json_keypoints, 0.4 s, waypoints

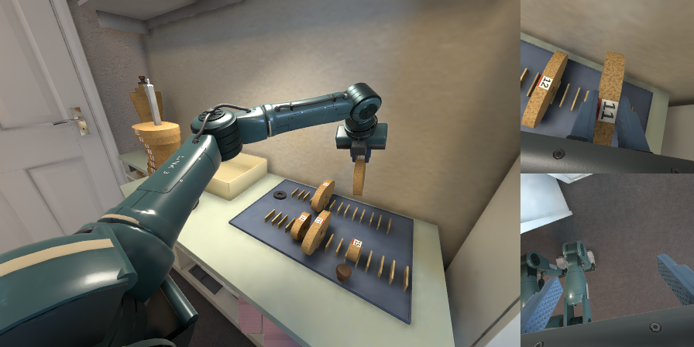R 301 -358 222, 0 0 -100, 0 -100 0, 110. L 682 192 226, 63 1 -78, 21 -97 15, 21. Base. Head 42 26. Camera 98 62 429, 67 60 -44, 67 -74 0
{"right": {"points": [300.6, -358.2, 341.7, 300.5, -293.2, 221.7, 300.5, -423.2, 221.7]}, "left": {"points": [605.7, 190.5, 319.2, 685.7, 172.0, 229.4, 677.3, 211.8, 223.1]}, "base": [0.0, 0.0, 0.000], "head": [0.734, 0.453]}

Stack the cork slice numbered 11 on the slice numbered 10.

{"left": {"points": [507.5, 289.0, 379.1, 611.1, 276.0, 317.2, 598.9, 306.2, 301.1]}, "head": [0.732, 0.454]}
